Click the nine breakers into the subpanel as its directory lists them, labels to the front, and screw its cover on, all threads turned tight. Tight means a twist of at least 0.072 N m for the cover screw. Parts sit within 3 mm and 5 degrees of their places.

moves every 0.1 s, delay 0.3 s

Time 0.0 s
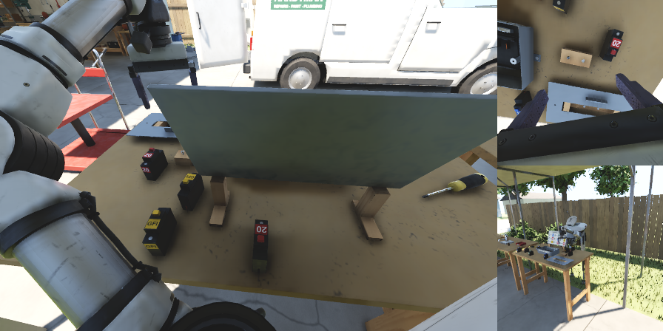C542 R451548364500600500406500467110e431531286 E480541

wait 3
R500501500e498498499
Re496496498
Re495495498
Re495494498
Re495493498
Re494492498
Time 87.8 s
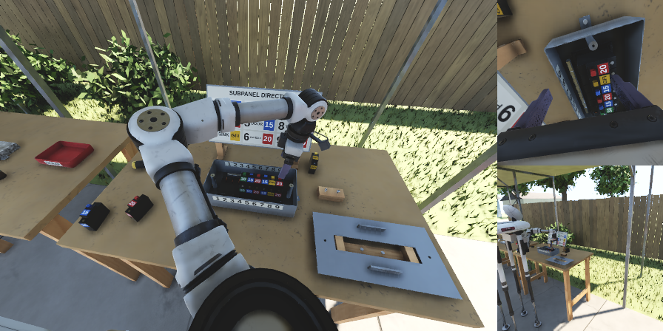C547 R533615358481598504478499402096e457554319 E510546

R557504525503503509500
R553507533502503506500
R548510540502502503500
R539511539
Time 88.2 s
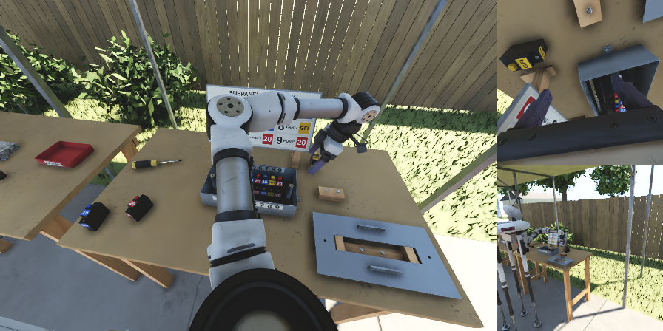C547 R559616365465593509474499403096e489553331 E510546

R527510532501500500500
R515507521
R506503510
hold
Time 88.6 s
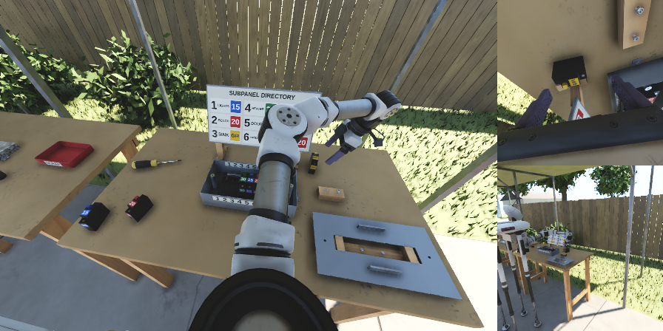C547 R578619379461591510473499404096e518560332 E510546

hold
hold
R492513503499501497500
R484526504498502494500
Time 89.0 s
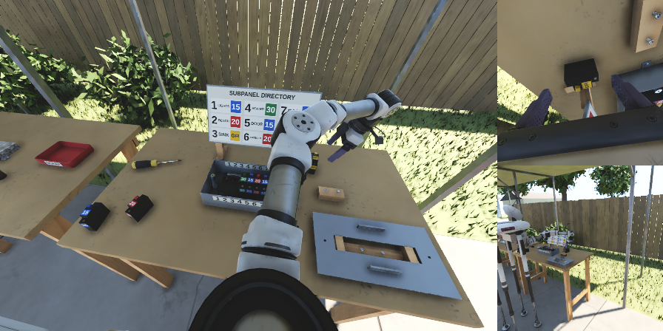C547 R580621383461591511473500404096e525563331 E510546

R478533506498501494500
R479531506
R480528505
R483523504
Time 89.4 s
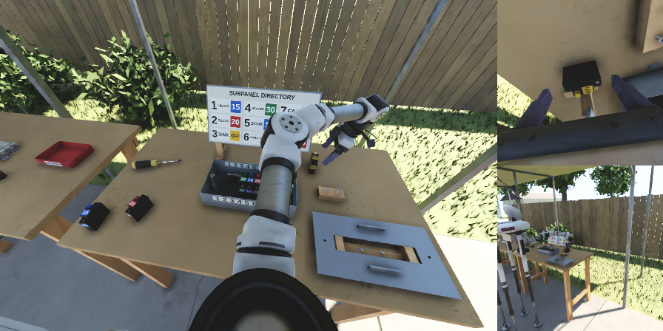C547 R576628384466593510471500404096e520564332 E510546

R490513503
R497504501
R500500500
hold
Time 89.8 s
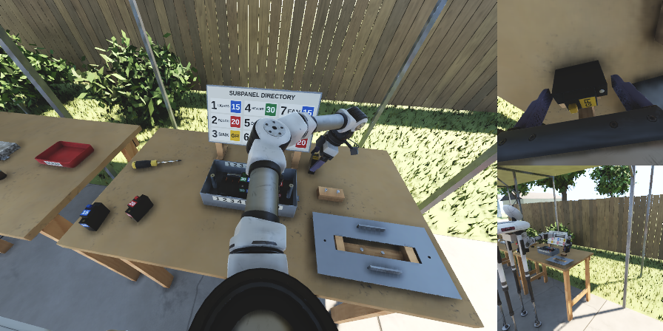C547 R568639386467594509471500404096e511569334 E510546

R499500500500500500460
R500500500500500500460
R500500500500500500460
R500500500500500500460
R500500500500500500460
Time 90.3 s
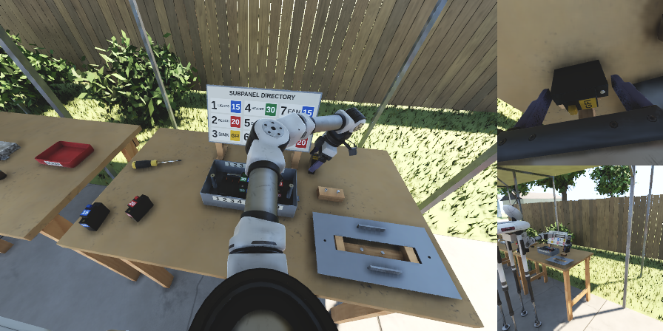C547 R568639387467594510471500404096e510570335 E510546

R500500500500500500490
R502498500500500500490
R509489498500500500490
R518476495
R527464492
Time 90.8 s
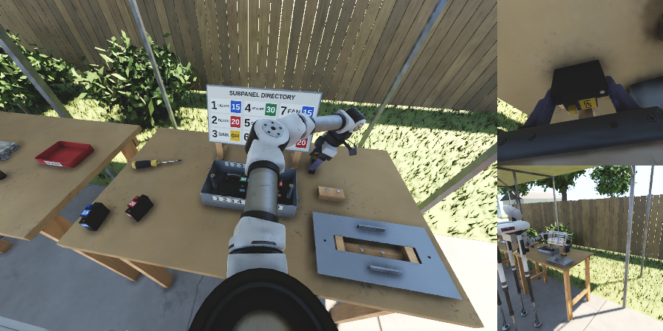C547 R568639387467594510471500404075e510570335 E510546

R532457490
R532454488
R526455486
R498467480
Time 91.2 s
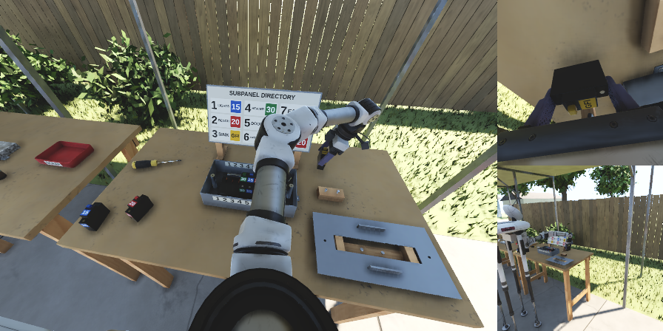C547 R577628384468594510471500404075e516566333 E510546

R468482475
R447493477
R440498481499498500500
R438500484499497500500
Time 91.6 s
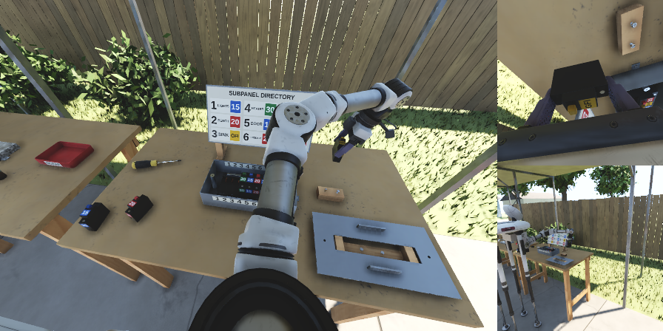C547 R581612377467594510471500404075e521558331 E510546

R438500487499497500500
R437500488499497500500
R437501488499497500500
R438501488500497500500
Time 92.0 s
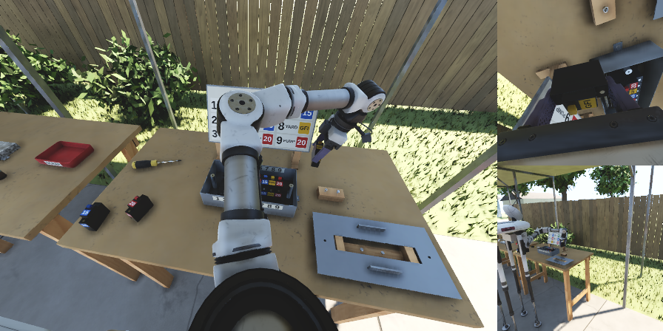C547 R557611369468594510473501404075e495552331 E510546

R438500488500497500500
R438500488499497500500e448499472
R438500488499497500500e450501469
R438500489
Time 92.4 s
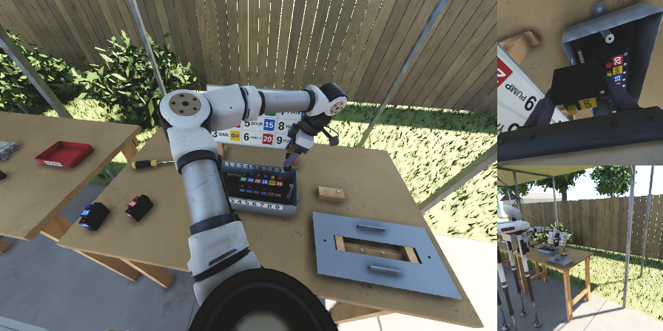C547 R531611365467594508477501403075e470548324 E510546

R439500489500498501500
R442504489500497500500
R447510490
R465524492
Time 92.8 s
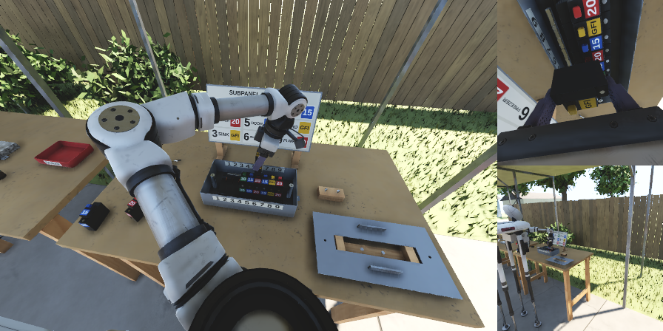C547 R504611360468594507480500402075e449548311 E510546

R485535495
R499536499
R503529500
R502516499
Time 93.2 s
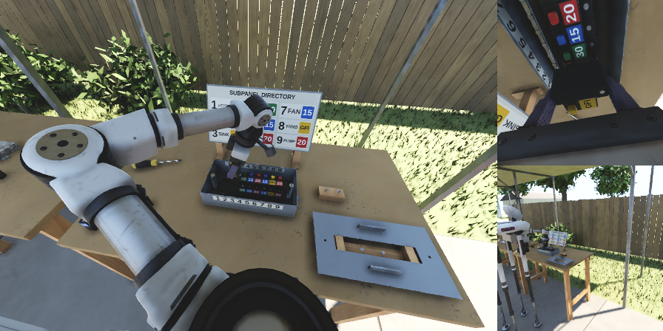C547 R486618357468594506483500402075e435550298 E510546

hold
hold
hold
R502505500
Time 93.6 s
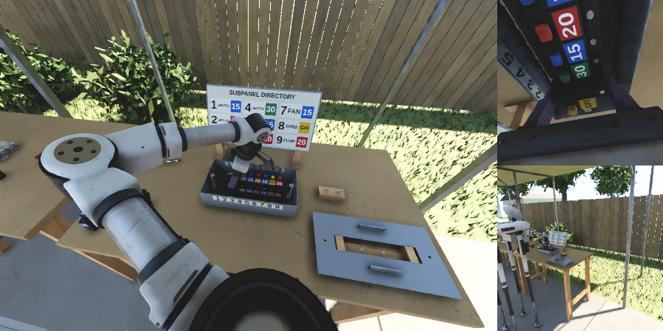C547 R486628356467594506482500402075e434555299 E510546

R504510500
R503514500
R501516500
R499518500
R498518500
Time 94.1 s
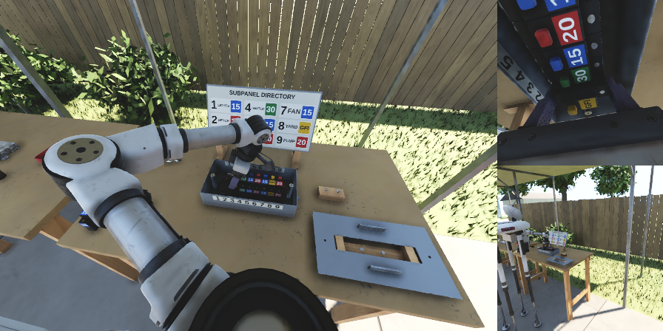C547 R487630356467594506483500402075e434556300 E510546

R497514501
R497513501
R499505500
R499498500
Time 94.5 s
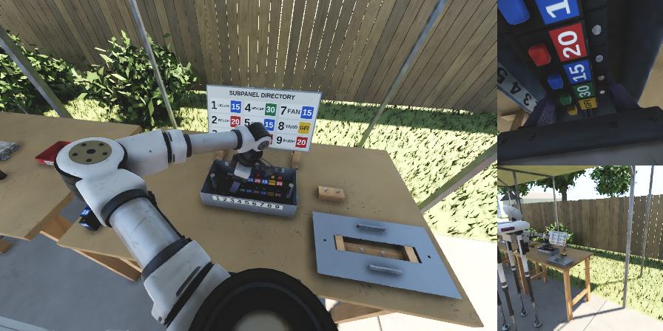C547 R487635357467594506482500402075e435559303 E510546

R500496500
hold
hold
R499496500500499500521
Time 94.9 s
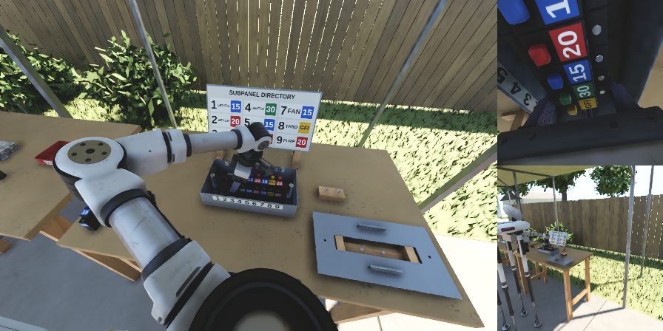C547 R487634356467594506482500402075e435558301 E510546

hold
hold
hold
hold
hold
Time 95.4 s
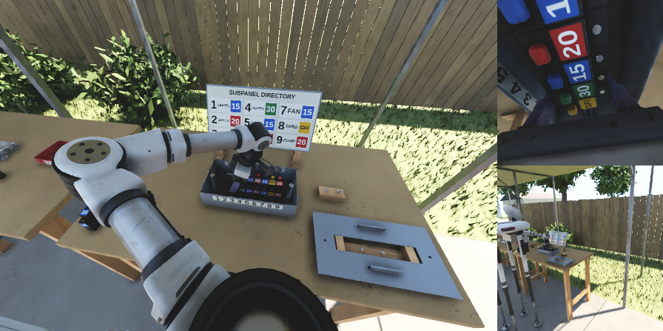C547 R487634356467594506483500402084e434558301 E510546

R501492500
R500478500
R494465498500501500500e496486489
R484457496499501499500
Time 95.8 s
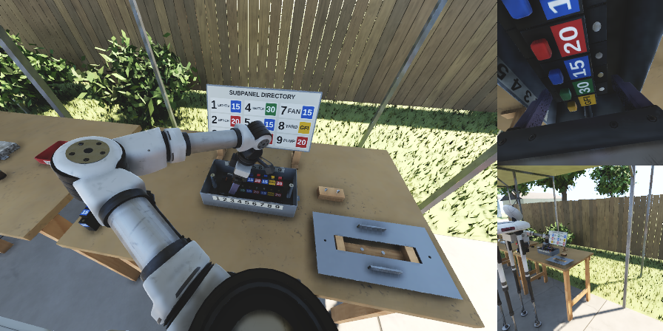C547 R487633356467594506483500401096e435558301 E510546

R470465492499502497500
R455482487499503495500
R446497483499504494500
R444503483498505493500
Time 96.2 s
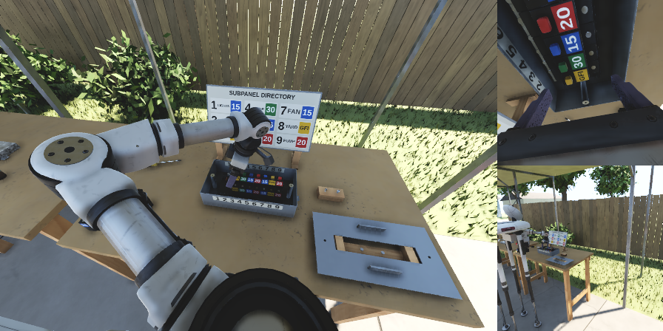C547 R484621355468594506482500402096e433552296 E510546

R444505483498506493500
R444505483498506492500
R444504483498505492500
R444504483498505492500
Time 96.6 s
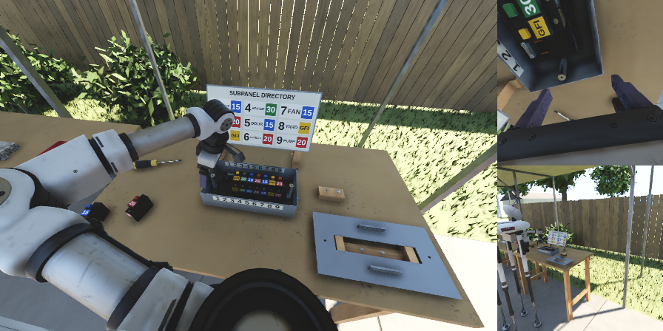C547 R463616350476597506477500403096e421554276 E510546

R444504483497506493500
R444504483497506493500
R445504483497505494500
R445504483498504495500
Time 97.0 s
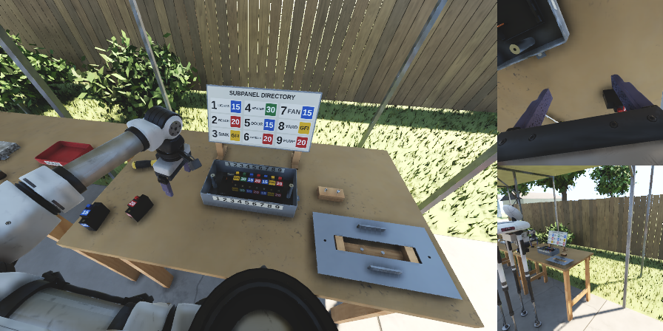C547 R440618343489599504469500405096e414560255 E510546

R452503485499503497500
R464502489
R478501494499500500500
R491501497499500500500
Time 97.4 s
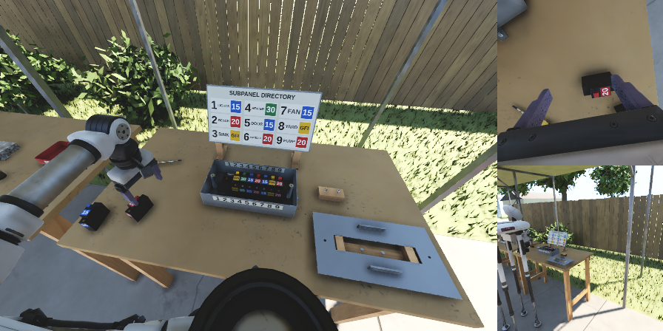C547 R416620336498600501462500408096e413565245 E510546

hold
hold
hold
R500511501
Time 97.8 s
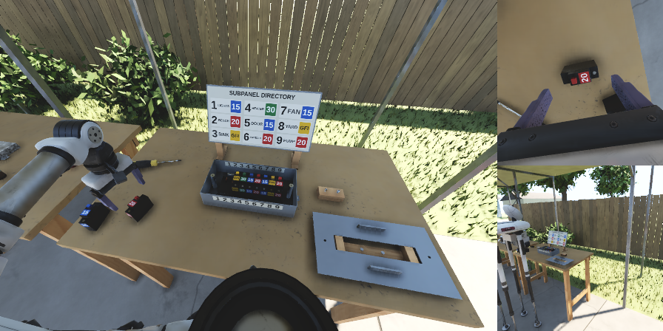C547 R405621332500600500461500408096e413567242 E510546

R499524502
R499532502
R500533501
R500530500
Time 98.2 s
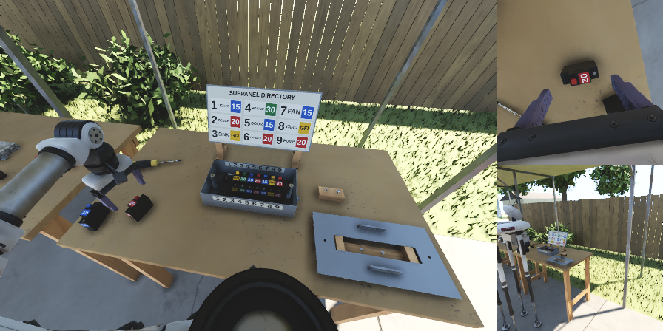C547 R405622332500600500461500408096e412567242 E510546

R500524500
R500514500
hold
hold
